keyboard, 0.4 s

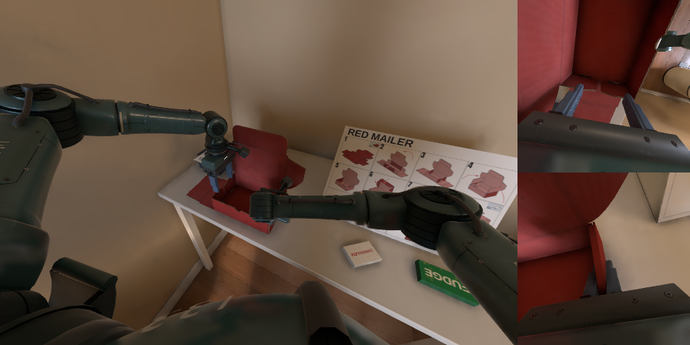R 68 480 367, 28 78 56, 89 0 -45, 9. L -124 415 439, 0 100 -2, -44 -2 -90, 72. Base. Camera 508, 0 65 76, 100 0 0

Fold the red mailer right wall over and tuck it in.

R> d26 r1 s6 q1 x9 L> a19 f1 w5 k1 q26 l1 x26
